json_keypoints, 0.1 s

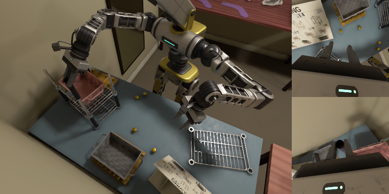R 670 -90 465, 71 -1 -71, -1 -100 0, 24. L 417 334 329, 38 -17 -91, -43 -91 -1, 44. Base. Camera 733 463 986, -38 -42 -82, -71 70 -2
{"right": {"points": [584.8, -89.5, 549.5, 669.7, -68.6, 464.5, 669.4, -112.1, 464.5]}, "left": {"points": [372.0, 354.9, 438.3, 403.7, 305.4, 328.9, 431.0, 363.6, 329.4]}, "base": [0.0, 0.0, 0.000]}

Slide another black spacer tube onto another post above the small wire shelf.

{"right": {"points": [585.4, -88.5, 536.9, 669.9, -69.6, 451.5, 669.5, -109.4, 451.6]}, "left": {"points": [372.2, 355.0, 438.5, 403.9, 305.6, 329.0, 431.2, 363.7, 329.5]}, "base": [0.0, -0.1, 0.000]}
